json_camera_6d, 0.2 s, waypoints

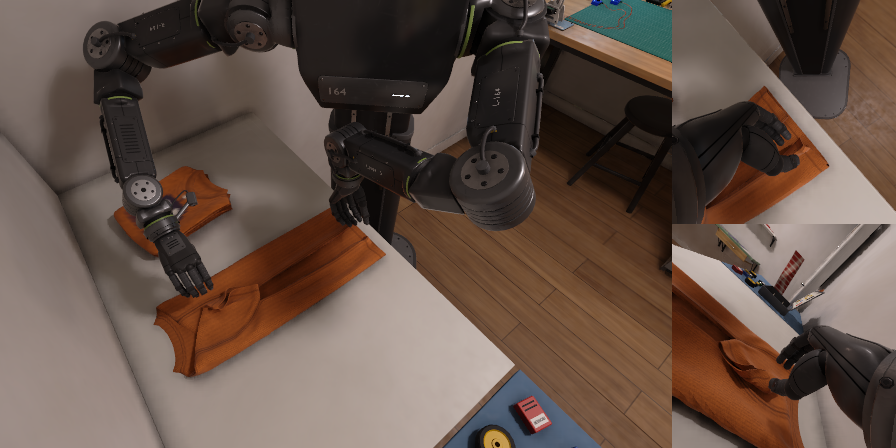R -263 116 747, 22 79 57, 57 37 -73, 22, tips 12 22 104, 18 57 105, 3 57 105, -11 57 102, -24 58 92. L 57 -11 846, 40 87 30, 46 9 -88, 22, tips 12 -22 104, 17 -57 105, 3 -57 105, -10 -57 102, -23 -59 92. Base. Camera 738, -1 -61 -79
{"right": {"position": [-0.263, 0.116, 0.747], "rotation": [0.791, -0.491, 0.364, 0.569, 0.372, -0.734], "gripper": 0.022, "thumb": [0.012, 0.022, 0.104], "index": [0.018, 0.057, 0.105], "middle": [0.003, 0.057, 0.105], "ring": [-0.011, 0.057, 0.102], "little": [-0.024, 0.058, 0.092]}, "left": {"position": [0.057, -0.011, 0.846], "rotation": [0.791, -0.490, 0.367, 0.464, 0.091, -0.881], "gripper": 0.022, "thumb": [0.012, -0.022, 0.104], "index": [0.017, -0.057, 0.105], "middle": [0.003, -0.057, 0.105], "ring": [-0.010, -0.057, 0.102], "little": [-0.023, -0.059, 0.092]}, "base": [0.000, 0.000, 0.000]}

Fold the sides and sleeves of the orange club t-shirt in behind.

{"right": {"position": [-0.264, 0.102, 0.737], "rotation": [0.791, -0.492, 0.362, 0.577, 0.406, -0.708], "gripper": 0.022, "thumb": [0.013, 0.022, 0.104], "index": [0.018, 0.057, 0.105], "middle": [0.003, 0.057, 0.105], "ring": [-0.011, 0.057, 0.102], "little": [-0.024, 0.058, 0.092]}, "left": {"position": [0.053, -0.024, 0.835], "rotation": [0.791, -0.492, 0.363, 0.491, 0.157, -0.857], "gripper": 0.022, "thumb": [0.012, -0.021, 0.104], "index": [0.017, -0.057, 0.105], "middle": [0.003, -0.057, 0.105], "ring": [-0.010, -0.057, 0.103], "little": [-0.024, -0.058, 0.092]}, "base": [0.000, 0.000, 0.000]}
